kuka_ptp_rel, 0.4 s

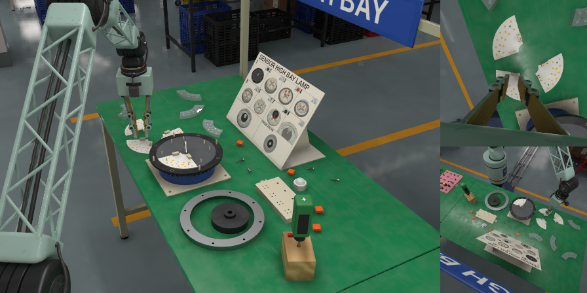R joints 29 50 77 0 53 -6, 844 -448 53, 0 0 -100, -38 -92 0, 28. Torso joints 34. Camera -592 -102 913, 76 -36 -54, -43 -90 -1

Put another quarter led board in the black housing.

PTP_REL {A1 -0.09, A2 0.69, A3 0.22, A4 0.00, A5 -0.93, A6 0.08}
